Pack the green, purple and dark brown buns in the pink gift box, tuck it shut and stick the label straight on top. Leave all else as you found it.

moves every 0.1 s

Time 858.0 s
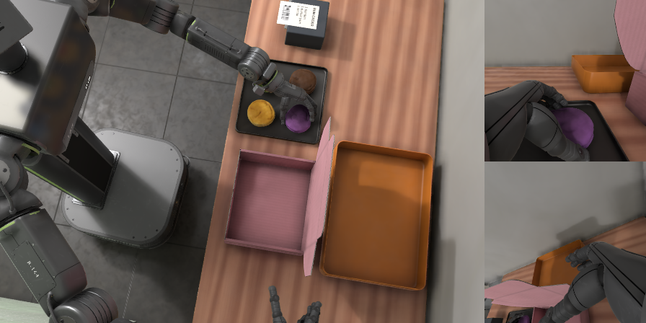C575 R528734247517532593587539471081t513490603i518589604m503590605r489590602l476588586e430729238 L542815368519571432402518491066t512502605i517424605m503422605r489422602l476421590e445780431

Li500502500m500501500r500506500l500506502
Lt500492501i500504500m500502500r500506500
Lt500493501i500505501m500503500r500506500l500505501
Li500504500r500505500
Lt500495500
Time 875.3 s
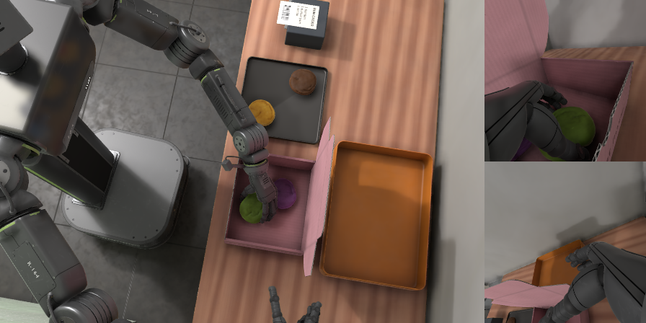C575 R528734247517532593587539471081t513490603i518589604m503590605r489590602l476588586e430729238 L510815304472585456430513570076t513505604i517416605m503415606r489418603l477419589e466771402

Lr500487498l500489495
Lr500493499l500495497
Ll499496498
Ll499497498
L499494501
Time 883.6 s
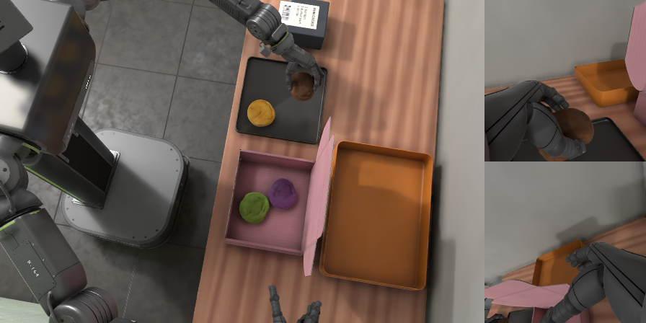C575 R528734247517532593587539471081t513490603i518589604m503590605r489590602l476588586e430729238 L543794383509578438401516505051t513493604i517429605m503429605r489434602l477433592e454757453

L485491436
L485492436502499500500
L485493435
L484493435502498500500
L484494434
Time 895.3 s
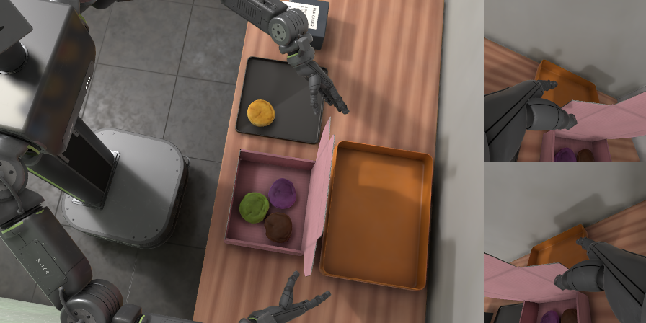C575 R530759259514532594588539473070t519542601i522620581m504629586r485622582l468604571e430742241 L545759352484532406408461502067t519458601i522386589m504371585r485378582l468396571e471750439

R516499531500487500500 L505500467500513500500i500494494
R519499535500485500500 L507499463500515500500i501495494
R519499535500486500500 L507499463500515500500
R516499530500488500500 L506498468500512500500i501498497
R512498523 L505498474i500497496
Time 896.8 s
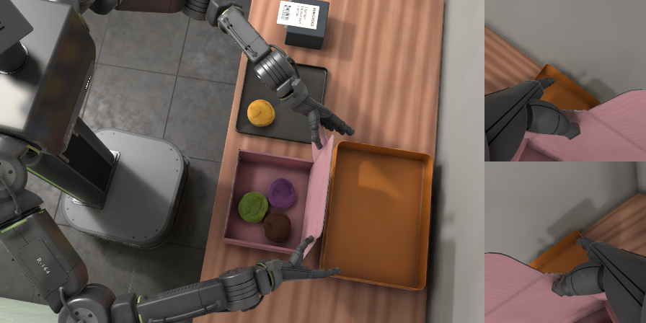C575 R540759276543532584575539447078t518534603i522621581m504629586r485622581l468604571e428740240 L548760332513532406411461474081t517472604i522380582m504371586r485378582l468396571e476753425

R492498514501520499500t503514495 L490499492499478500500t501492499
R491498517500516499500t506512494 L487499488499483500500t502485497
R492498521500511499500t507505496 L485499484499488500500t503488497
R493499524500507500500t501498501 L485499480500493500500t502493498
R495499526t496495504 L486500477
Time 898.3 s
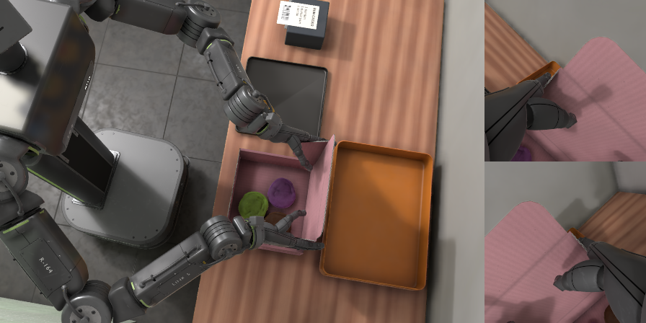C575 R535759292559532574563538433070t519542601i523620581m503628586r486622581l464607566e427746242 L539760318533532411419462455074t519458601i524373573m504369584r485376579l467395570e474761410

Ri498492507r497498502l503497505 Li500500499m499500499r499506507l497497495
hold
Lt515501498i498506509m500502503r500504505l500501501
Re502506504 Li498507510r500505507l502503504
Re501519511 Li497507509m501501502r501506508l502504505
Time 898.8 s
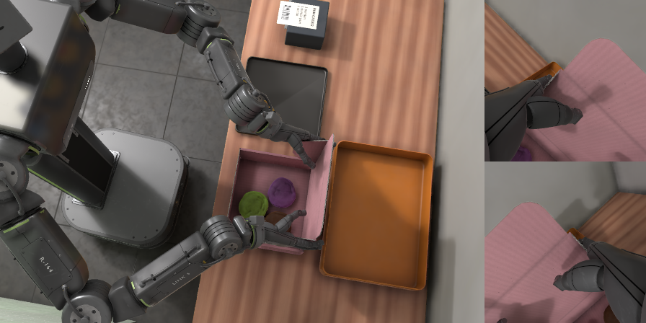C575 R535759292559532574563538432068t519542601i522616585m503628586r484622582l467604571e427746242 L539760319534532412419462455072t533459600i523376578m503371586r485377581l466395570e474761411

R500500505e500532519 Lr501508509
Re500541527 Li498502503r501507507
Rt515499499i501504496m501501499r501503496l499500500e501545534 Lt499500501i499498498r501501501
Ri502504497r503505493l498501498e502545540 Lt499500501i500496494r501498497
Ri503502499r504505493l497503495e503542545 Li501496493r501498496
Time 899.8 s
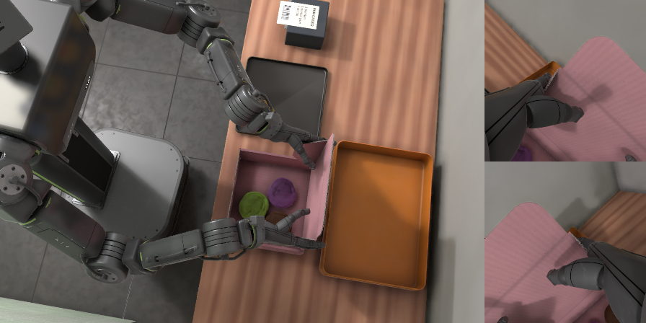C575 R535759292559532574563539433071t532541600i524620582m503628587r486623580l465604570e428774269 L539760318533532411419462456073t533459600i524374573m504372586r485377579l467397573e474761411

Ri497495505r497503496 Li499504506m499503505
Ri496496503m500501499r496504493l501503495 Li499504506m499505506r499506508l499503503
Ri496498502r495504493l501504494 Li498506507m500503504r499508509l499498496
Ri497499501m501501499r500500499 Li499505505m500502503r500508509l499496495
Ri498500501m501501499r502499502l501504494 Lm501500500r500501501
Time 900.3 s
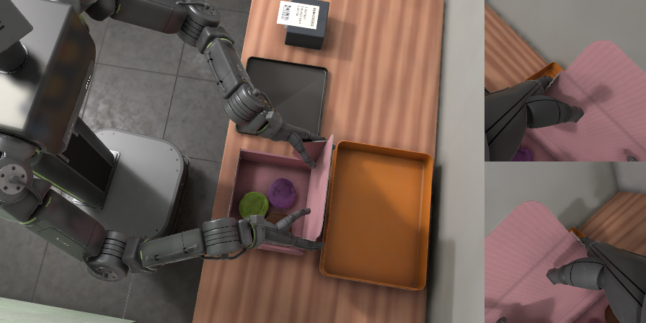C575 R535759292559532574563538433071t533541600i521620581m503629585r483625578l467606568e428774269 L539760319534533412419462455070t533459600i522381583m503372587r485379583l466397572e474761411

R499501502i500498504m502500500l500501499 Li500502502m501498497r500496495l500496495
R498503503i501496506r504501499l499498502 L497502497i500499500m501495493r500495493l500496494
R496504503500499499500i502494507m502499502r504501498l499496505 L495503498498501499500i501498498m501495492r500495493l500498498
R493505505500499498500i501491510m500499501r501499501l500497504 L491504499498501498500i501498498m500495492r500499498l500501501
R488506507500499496500i500495506m499499501r499498502 L487505501498501497500i500501501m499495492r500501502
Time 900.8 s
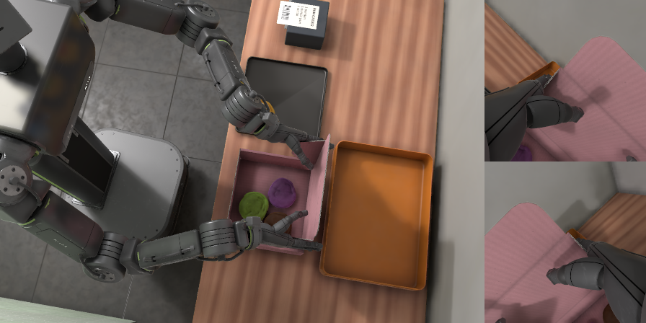C575 R533760292560531573564537432071t533541600i525620582m505628587r487623581l466604570e426775269 L538760318534531411418463456075t533459600i524376577m505366580r485374577l466395569e473762411

R482507509501498494500i498501499m499500499r498500500 L481507503498501495500i499504505m497495492r500504505l500502503
R476509510501498492500i495505493m498506493l500499501 L475509504497501493500i497507509m497497495l501503503
R471513510501498491500i493505493m497505493r498505493 L470512504496501491500i496510511m499503505r500506506l501504505e481519513
R468516509500499490500i492505492m495505492r497504493 L466515504496502490500i494511512m501506510r500507507l500503503
R466520509501499489500i493504492m495505492r497504493 L464519502496502489500i492509509m501506509r500507507l500503503
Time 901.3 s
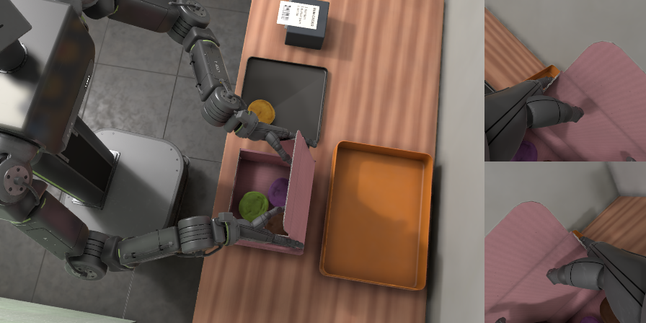C575 R523764295564524573568527432076t533541600i519626573m503633580r484626577l467604570e414782270 L527764321538524411414473456071t533459600i523382584m503368582r486380583l467398573e467769416

R465523508499498489500i497503494m495505492r500499500l500497503 L463523501497502489500i492505504m501504505r499506506l499501500
R464529506494496491500i503501499m497504493r501499501l499496504 L463529502503504490500i493499498r498504504l499499498
R464534505488495494500i508498503m502498503r502500500l499496505 L463535503510506491500i495495493r497502503l499498497e479512517
R465539504483494497500i513495506m504494509r501502496 L464540505515506492500i500493491r496502503l500497497e484507518
R466541504481494498500i513493509m503493511r499504495l500498502 L467542508517506493500i506493490r494502502l500498499
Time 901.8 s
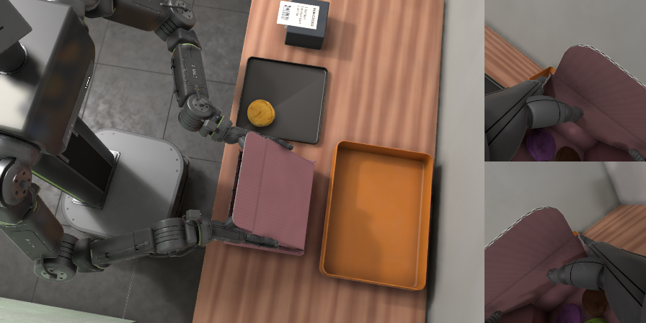C575 R508777296563528573573509433075t533541600i527624576m502632581r486625578l466601575e394786270 L512777323537528411409492459073t533459600i518377578m504370584r485379583l466396570e456776422

R470543503480494499500i510493507m502495506r499501499l500501499 L470543509518506493500i511496494m500501501r494502502l501500501
R474542503480494499500i501496504r499498503l500503497 L475543509517506493500i513500500m498503503r497500499
R479539501482494499500i491498504r500495506 L480541508516505494500i511506507m495505505r502498498e490503509
R484535500485495499500i486495506r500497504 L485536506514504495500i504505508m494506507r504497497l500501501e493502506
R489529500489497499500i486493508r500498502l500501499 L489527503511503496500i495507511m498502502e496501503
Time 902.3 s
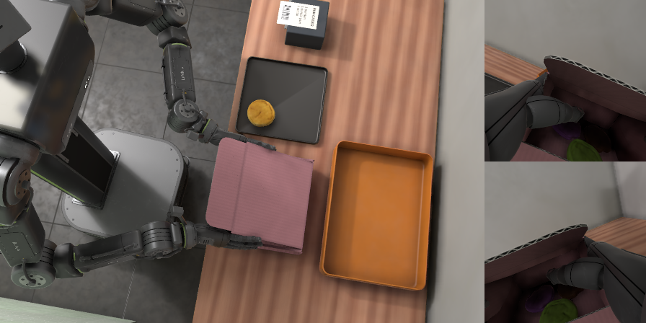C575 R498793296559544568578491438071t533541600i524621580m504629585r485622581l466603572e382785266 L503794327535544417407509465071t533459600i531376576m501374588r484378582l467397572e451778427

R494520501493498500500i486492508 L494518502i487507510m501499499
R500505499499500501500i487491508 L500503502501500500500i486510511m503497497
R505490495505502502500 L506489503496498503500i486513512r501500500
R510476492511505503500i494492507 L513475504491495505500i490512510
R514465490516507502500t500493502i503498503 L517465506486494506500i497507506e508495501
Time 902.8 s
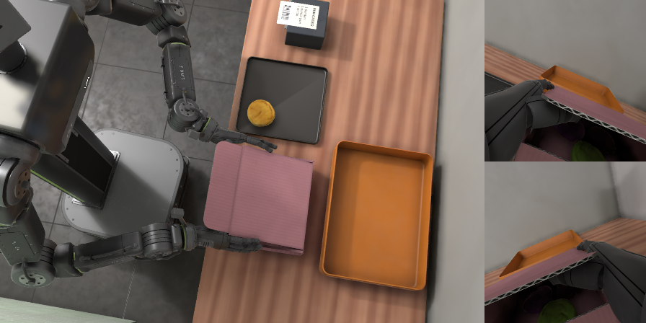C575 R499792294561543567577492436069t533540600i514615586m504629585r485621582l466603571e382785267 L504793328537543417407507463068t533459600i514386588m503371586r485377581l467397572e450778428

R513460490519507502500t501486502i511503497e516502502 L516460506483493507500t501509502i506498499r500501501e508495500
R506461491519507501500i514508491 L509461507482493507500t501514503i513491492
R484472492514506501500t500503499i506506494 L487471513486494505500t501501500i509491492
R465484491510506500500t500510498i499502497 L470483521490494503500t500493498i503495495
R465491483509508499500t499511498 L472491529492491501500e467512516
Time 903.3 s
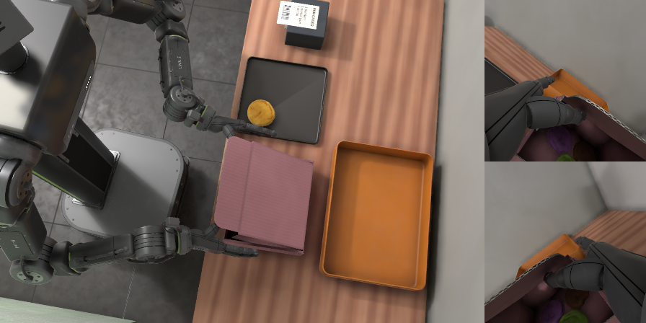C575 R497779289567528569569510428075t534537601i524620581m504629585r485621582l466604571e380786268 L503779333542527414412490454075t534462601i523379581m503371586r485378582l467397572e449778431

R476494476509511498500i498499501 L486494532491489501500e462514511
R490496475508511498500 L499496528491489501500e466513506
R497498479506509499500 L504498521493491501500e475510502
R499499487504505499500 L503500513e485506500
L501500506e493503500
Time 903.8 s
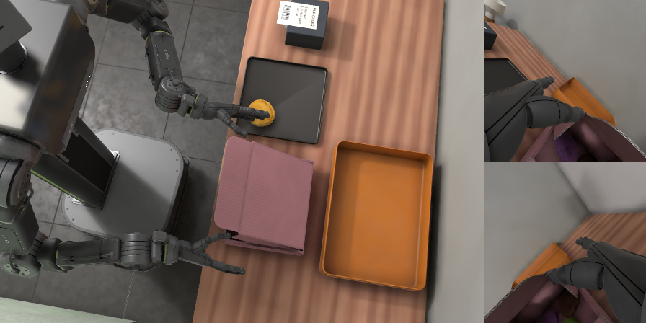C575 R493777281576520562560516422071t533541600i523620582m504629585r485621582l466604571e373786272 L503777342552520417418484444072t534460600i523379581m503371586r485378582l467397572e437782434

hold
hold
R499499501
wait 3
Rt506502499
Rt517515490
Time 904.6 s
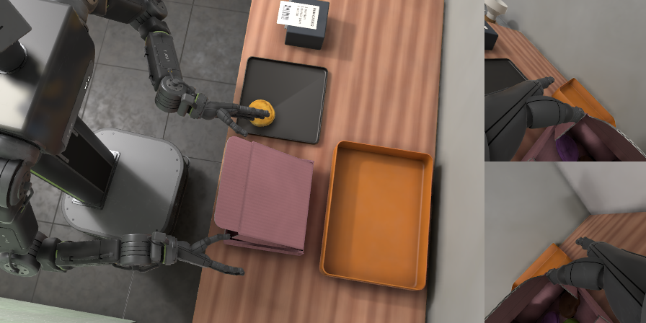C575 R493777281576519562560516422071t533541600i523620582m504629585r485621582l466604571e373786273 L503777343553520417419484444072t534460600i523379581m503371586r485378582l467397572e436783434

Rt520529478
Rt509538469
Rt497530475
Rt493518484
Rt498506494l500500499
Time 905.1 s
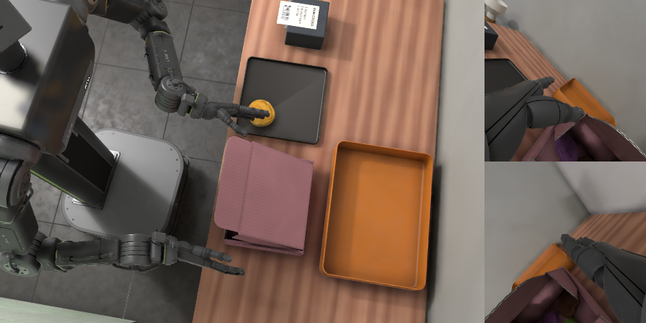C575 R493777281576519562560516422029t550583566i523620582m504629585r485621582l466604571e373786273 L503777343553520417419484444072t534460600i523379581m503371586r485378582l467397572e436783434

Rt499502498i499492507m500496504r500499501
Rt501499501i498473513m500480513r501490508l501498502
Rt502498502i497457508m500460513r502469514l503484509
Rt502497502i498460499m500454503r503454508l505467508
Rm500467497r503461499l505463501
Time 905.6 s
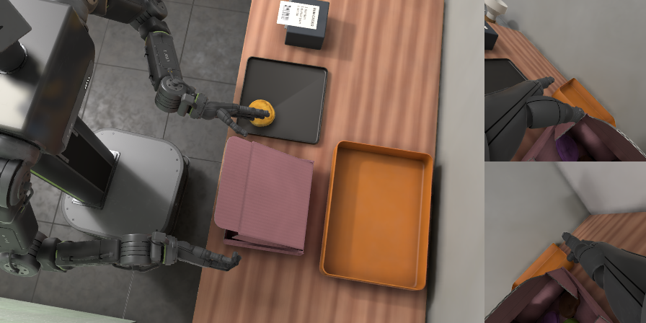C575 R493777281576519562560516422000t552583566i520577592m504588599r487589596l470584583e373786273 L503777343553520417419484444072t534460600i523379581m503371586r485378582l467397572e436783434

Rt502498501r502477493l504474494
Ri500497498m500493497
Rl501496497
Rt501499500 Li500500499
Lt506497499
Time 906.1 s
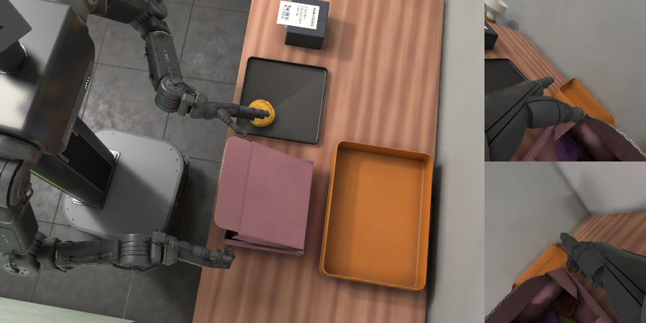C575 R493777281576519562560516422000t554581567i520568588m504571593r489566589l474558577e373786273 L503777343553520417419484444072t534460600i523379582m503371586r485378582l467397572e436783434

Lt517484489
Lt519470477i499500500
Lt508462470
Lt497470474i500500499
hold
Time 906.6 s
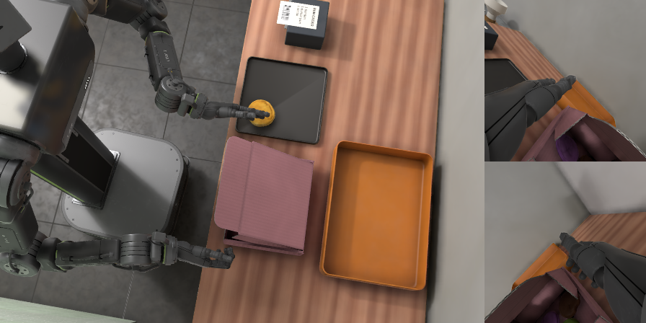C575 R493777281576519562560516422000t554580567i520568588m504571593r489566589l474558576e373786273 L503777343553520417419484444037t555426574i522382584m503371586r485378582l467397572e436783434

Lt494492492
Lt496496497i500499499
R500500500 L499499500t498498498i500497496
R503500500 L498497500502500498500t499499500
R507500500500499501500 L498494498504501496500
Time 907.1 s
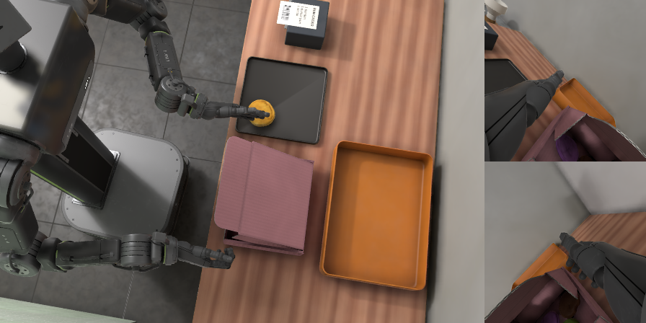C575 R493777280576519562560516422000t554580567i520568588m504571593r489566589l474558576e374787273 L503777343553520417419484444024t547413562i522382585m503371586r485378582l467397572e436783434

R509501501500498501500 L497491496507502493500
R511502501500497501500 L496487495510502490500
R515503500500496501500 L495485493513503487500
R519503500500496502500 L495483492515503485500
R523503500501495502500 L495482492517504484500e514495498
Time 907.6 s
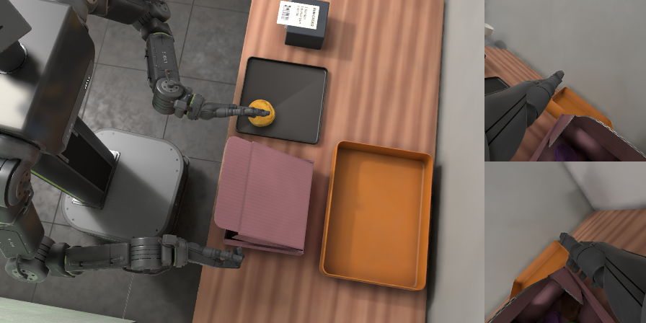C575 R499778281573520565563517424000t554580567i520568588m504571593r489566589l474558576e380786269 L501772340553525419416505446024t547413563i522382585m503371586r485378582l467397572e439782432

R525504501501495502500 L495481492517504484500e516493499
R528504500501494503500 L495481492517504484500e516493499
R531505500500493503500 L494482492517504484500e514493498
R533505500500493503500 L494483491517504484500e514494498
R533505500501493503500 L494484490516504483500e514494497
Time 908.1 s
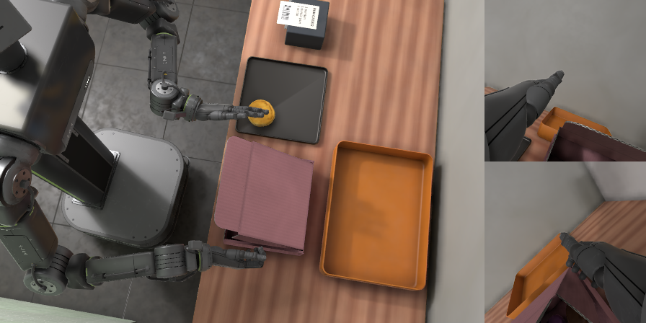C575 R511780281566522572569521431000t554580567i520568588m504571593r489566589l474558576e393782262 L500765337556532424418538456024t547413563i522382585m503371586r485378582l467397572e445780431

R534505500501493503500 L494486488516504483500e514494496
R534505500501492503500 L494488487516504484500
R534506500500492503500 L493490486517504484500
R534506500500493503500 L493493485517504484500
R534505500501493503500 L493495483517504484500
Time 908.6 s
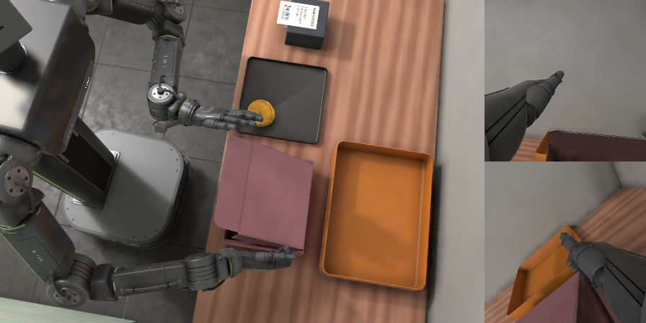C575 R524783281557524579575525439000t554580567i520568588m504571593r489566589l474558576e409775256 L498760332560536428427562471024t547413563i522382585m503371586r485378582l467397572e450778429

R534505500501493504500 L492497482517504484500
R534506500500493504500 L492499480517504484500
R533507501500493503500 L492502479517504484500e513495489
R532507502500493502500 L492504478517504484500e514495488
R529508503500494502500 L492506477516505484500e513495487
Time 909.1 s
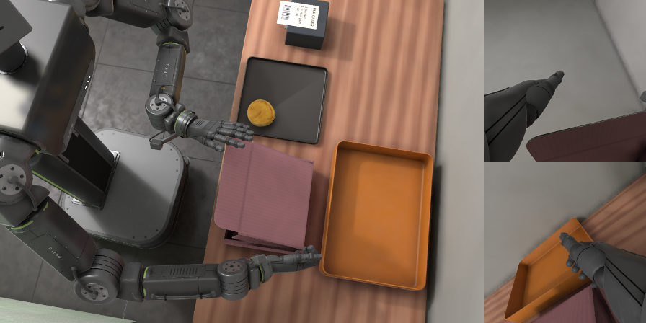C575 R540787282546525585580529448000t554580567i520568588m504571593r489566589l474558576e426769259 L495760322565539435446584496024t547413563i522382585m503371586r485378582l467397572e455776425

R522509504500496502500 L491508475516505484500e511496486
R515512505500497502500 L491510474517504484500
R508515506 L491511473517504484500
R504515507 L491513473517504484500
R501513507 L491513473517505484500
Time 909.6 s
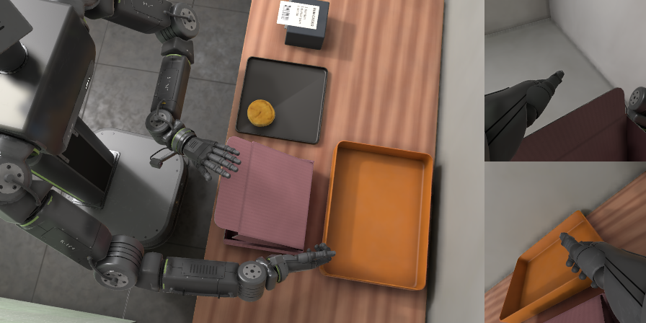C575 R547792283541525588582531452000t554580567i520568588m504571593r489566589l474558576e435766266 L492765311571539441467592521024t547413563i522382585m503371586r485378582l467397572e459775418

R498510506500500500500 L491513473517504484500
R496508505 L491513473516504484500e511495480
R495506504 L491513474516504485500
L492511477514504487500
R497501502 L494509481511503490500
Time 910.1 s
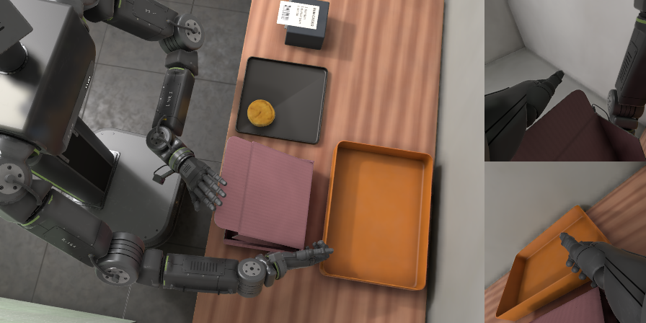C575 R546796285541525588582532452000t554580567i520568588m504571593r489566589l474558576e435767268 L489771300576535446490589544024t547413563i522382585m503371586r485378582l467397572e462774409

L495506487508502493500
L496504492505501496500
L497502497503501498500
hold
hold
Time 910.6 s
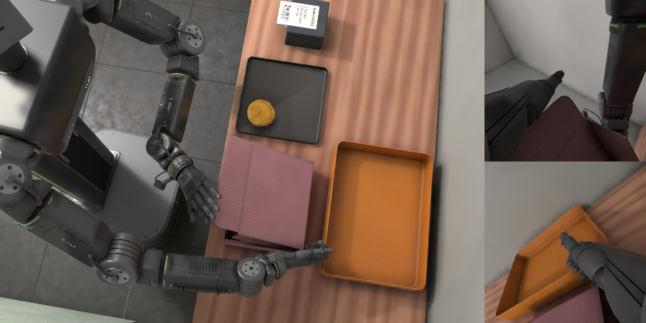C575 R546796285541525588582532452000t554580567i520568588m504571593r489566589l474558576e435768268 L488773296578534447496586551024t547413563i522382585m503371586r485378582l467397572e463774406

hold
hold
hold
L500499501
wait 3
L503504501499500496500
L507509500499500492500
L509513500
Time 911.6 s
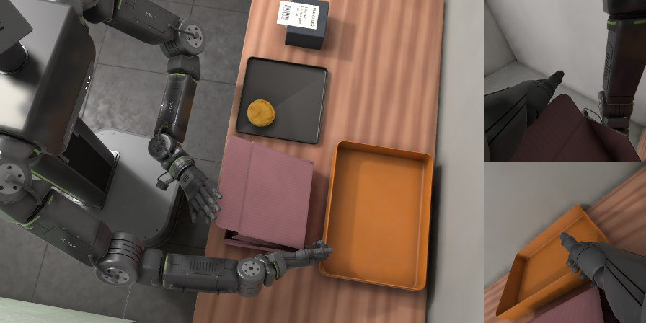C575 R546796285541525588582532452000t554580567i520568588m504571593r489566589l474558576e435768268 L489774296579531447500586550024t547413563i522382585m503371586r485378582l467397572e463774406

L508513500
L505512500
L502512500
L501513501
L500514501
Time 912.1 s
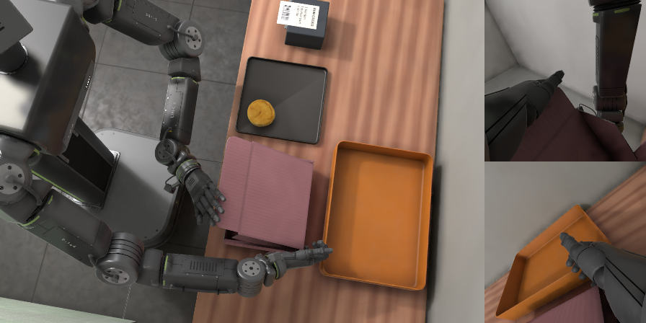C575 R546796285541525588582532452000t554580567i520568588m504571593r489566589l474558576e435768268 L492779296580529447503586550024t547413563i522382585m503371586r485378582l467397571e462774406

L497518502e498502497
L494522502
Rl499499500 L493525502i501497496
L494528501
Rl499497500 L497528501i501497496r500499499l500502502
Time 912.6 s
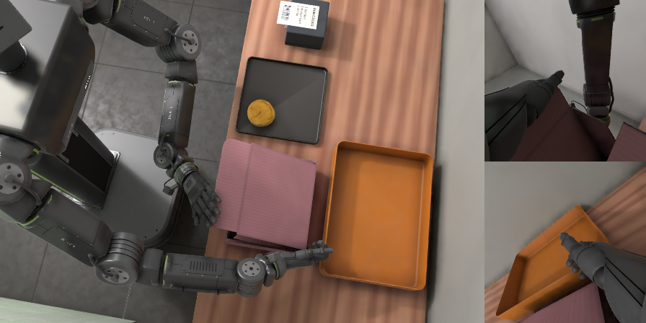C575 R546796285541526588582531453000t554580567i520568588m504571593r489566589l474560577e435767268 L489788296580528447503587550024t547413563i522381584m503371586r485378582l467395569e460776405

L500528500i500498497l500503503
Rl499496499 L504528500500501501500i500500499r500501500
Rl499495499 L507528499i500499499r500502502
Rl499494498 L509526499i500498497l500502503
L509522499l500502503
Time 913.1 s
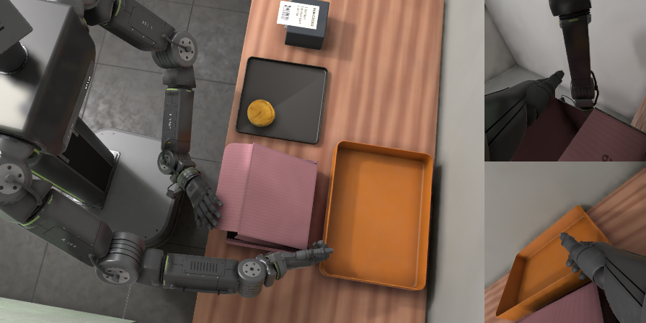C575 R546796285541525588583531453000t554580567i520568588m504571593r489566589l474559577e435767268 L490798296580527446504587550024t547413563i523381584m503371586r485378581l467397571e458778401

Rl498495498 L506518500501500503500i500497496l500502503
L503513500501500506500i500497496l499501501
L499511501502500512500
L497510501503500518500i500498498l500501501
Rl500499500 L495508502504500522500l500502502e499501509
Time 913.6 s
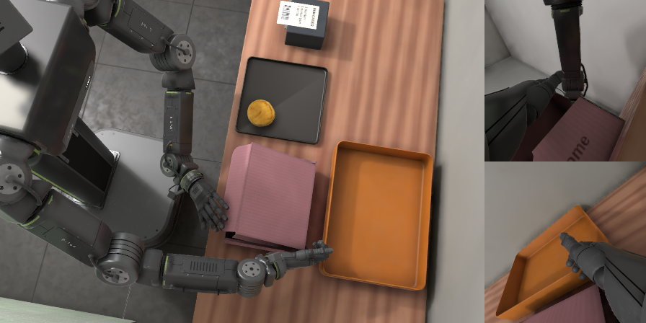C575 R546796285541525588582531453000t554580567i520568588m504571593r489566589l472556576e435767268 L491806296577534447497586551025t547413563i522380583m503371586r485378582l466396571e456779401

L495505502504500523500e500500510
L495500502504500523500i500498498e502499510
R499498501 L496497501503500521500e503498508
R501491500l500499500 L497496500502500516500r499501502
R502482499 L498497501501500510500r499502502l500501502
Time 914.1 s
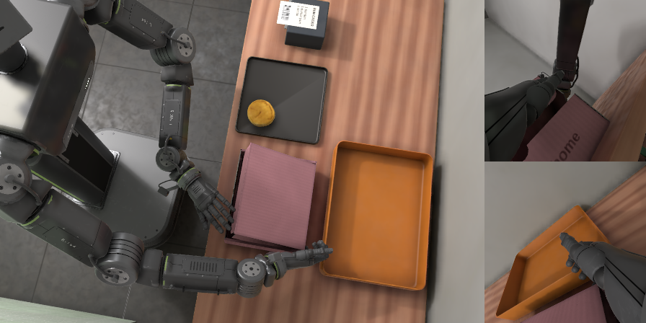C575 R546795285541525588582531453000t554580567i520568588m504571593r489566589l472557576e435767268 L489807296562561450469577555025t547413563i522378580m503371586r486377580l466397572e456779404

R498473501499496501500l499500500
R491468505499492502500l500499500 Lr498503503l501500500
R483468511498487503500l500499500e497488481 Ll500499499
R477471516498484504500l501498499 Lr497503504l500501500
R472474521497481505500l501498499 Lr497503504
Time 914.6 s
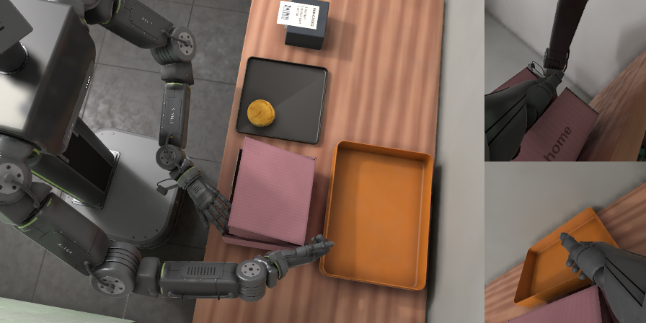C575 R543785287531527591586532461000t554580567i520568588m504571593r489566589l472559577e434764261 L488807296559563450466576555026t547413563i522378580m504371585r486377581l467398573e457779405

R469476524498480506500l501497499 Lr497503503l500499498
R467477527498480506500 Li499500500r497502502
R466478528498480506500l500494498 Li496501502r498501501
R466481529497482505500l499492498 Lr499499499
R468486526498484505500l497490498 L505499501500498502500i485503506r501498498
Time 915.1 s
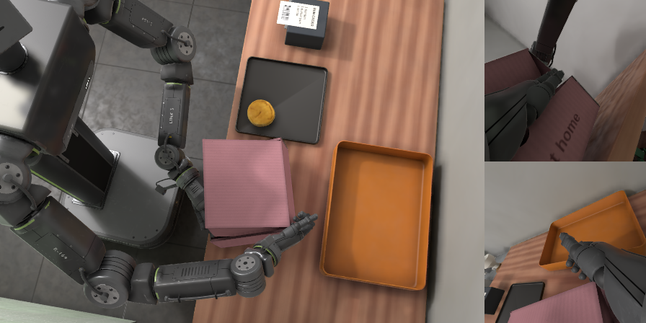C575 R530775297503532595592537485000t554580567i520568588m504571593r489566589l477565578e432761257 L487807296559562449468576556026t547413563i539377574m503371586r484381584l467398572e457779405

R472497519498489505500l496489498 Li479504509
R478506511499494504500l494487497 Li475504510r501499499
R485509505l492485496 Li470502508r501499499
Rl491485496 Li463501509r501499498
Rl491484495 Li457500510r500499498
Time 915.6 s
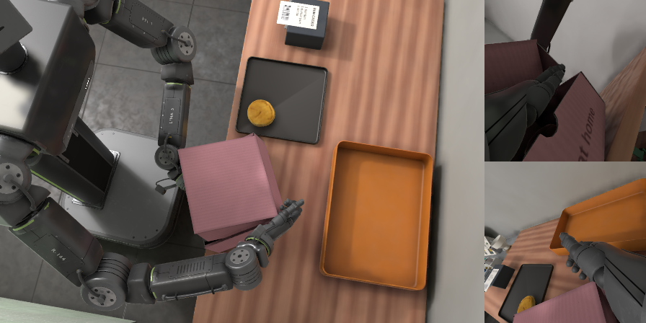C575 R522774303488534593592539498000t554580567i520568588m504571593r489566589l479564578e431761256 L487808296559562448470576558022t547413563i555385574m503371586r485379583l467397571e457778405

Rl491484494 L508498503i453500509m500500499
Rl491484493 Li449502511
Rl491484492 Li449503512
Rl491485492
Rl491486492 Li449502512m500499500
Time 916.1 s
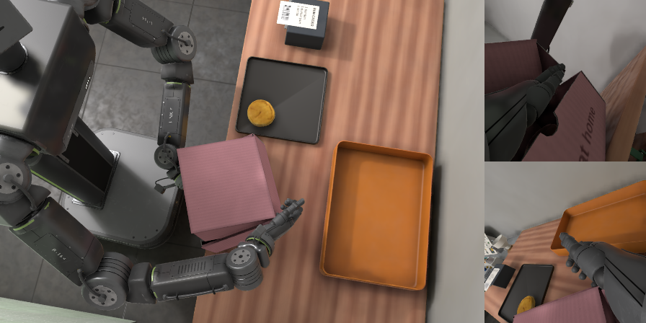C575 R522774304488534593593537499000t554580567i520568588m504571593r489566589l473557576e431761256 L485808295559561447473576559022t547413563i555385574m504372585r485379582l467397571e457778405

Rl492487493 Li449504513
Rl494489494 Li448503513r501500500
Rl493488494 Li448506515m500501501
R494505499 L513497503498494507500m501502502
R497506498501506505500 L513497503499495507500i448506515m501501501
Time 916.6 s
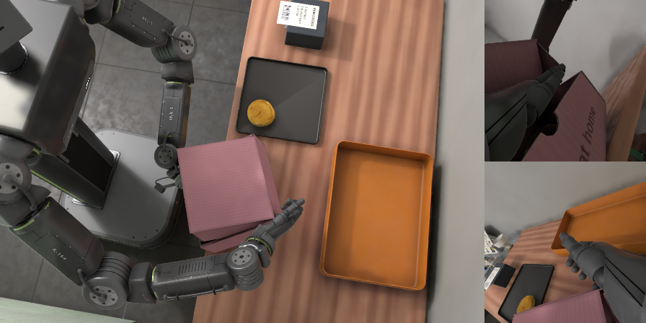C575 R522774303487535593593536499000t554580567i520568588m504571593r489566589l473554575e431761256 L485808296559561447474576559022t547413563i555385574m503372586r486379582l467397571e457778406

R500508496502508505500l493488495 L514497503500497509500i449507515m501500499r500499500
R504509494502509504500l492488495 L516496503501498510500i449507515m501499498
R508511491503511504500 L517495503502500512500i449508515r500498498
R511513489503512504500l492489496 L519495503503502513500i449507514r500500499
R513516488503514504500l492490496 L521497502504503514500i450507514m502498497
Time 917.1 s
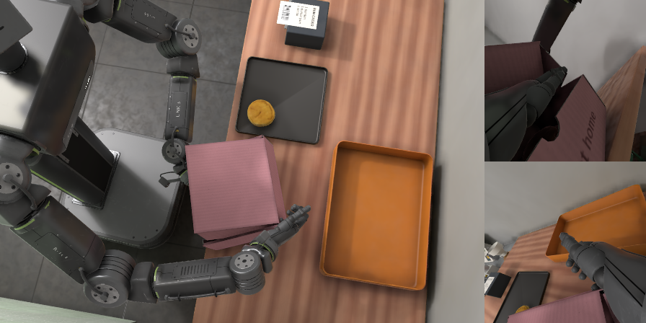C575 R527776300494533594593536493000t554580567i520568588m504571593r489566589l474552575e432762257 L487807296550566444475573564020t547413564i554388579m503374588r485378582l467397571e461775409

R514519487502515503500l492491497 L524498502505503515500
R515522487502515503500l492492498 L525500502506504516500r500501500
R515524487502515503500 L527502503506504516500m503496497r500501500
R514527487501516504500l492493498 L527504503506504516500i450505511m503496496r499498497
R513528487501516504500l493493498 L527505502506504515500m503495495r499496495
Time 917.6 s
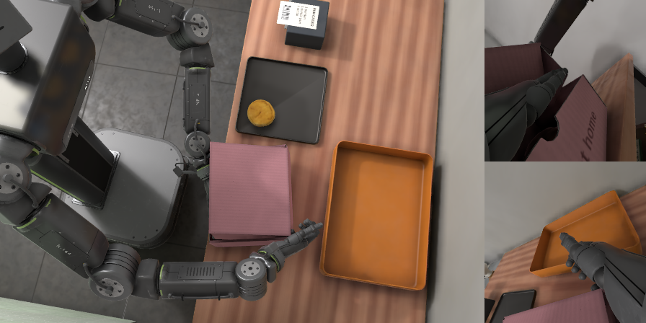C575 R535782294508530595591535480000t554580567i520568588m504571593r489566589l473553577e434763261 L492808297532576443474565572019t548414564i554389581m503375590r486383587l467397571e468768411

R511528489500515504500 L526506502507504514500m503494493
R510527490500514504500 L525507502507503514500t500499499i450504510m504492491
R508524492500512504500l495492496 L523506502506502512500m504491490
R505521493500511504500 L520506502506501511500i450503510m504491489
R503516496500509504500l497491495 L517505501505499509500i450504510
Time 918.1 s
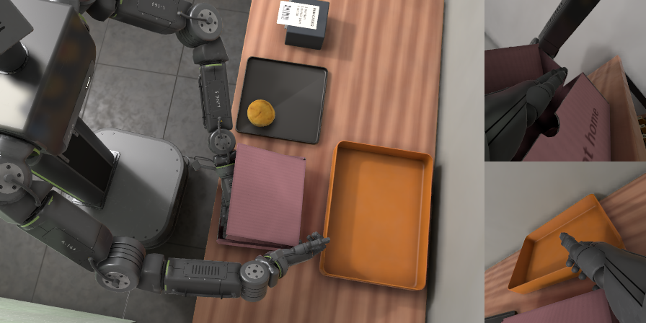C575 R542793289524530592587535465000t554580567i520568588m504571593r489566589l468555579e436764265 L498811298512583445475556579022t548414564i554388580m503372587r485381585l467397571e474760409

R500512498500507505500 L514503501505498507500i450504511m505494492r500501500
R499511499l496491495 L513504500t499499499i450504511m504498497r500498497
R498509500501504505500l496492495 Lt500499499m504498496r500497496
L511504498m505497495
Lm505497495
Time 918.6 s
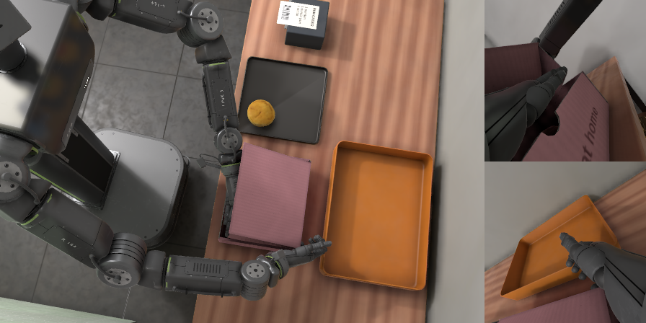C575 R543795288528532591585535462000t554580567i520568588m504571593r489566589l473553577e437764266 L500811299508584446476554581023t549414564i554388579m503369583r486381586l467397571e476759408

Lt499499500m505496494
Rl493493496 Lm505496495
R496505501 L507502499503496504500
R496504501501502503500 L503500500501498502500i450505511m505497496
R497503501501502502500l493494496 L499498501500499501500m505499498
